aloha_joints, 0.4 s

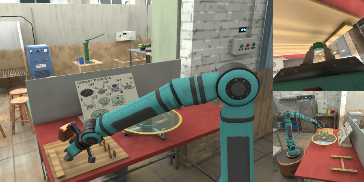R joints -58 1 118 -30 21 39, 471 577 51, 51 47 -72, -68 73 0, 31. Camera -443 540 626, 91 -29 -30, -31 -95 -3
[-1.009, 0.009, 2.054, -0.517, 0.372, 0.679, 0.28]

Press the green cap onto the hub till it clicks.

[-1.009, -0.006, 2.023, -0.463, 0.414, 0.621, 0.15]
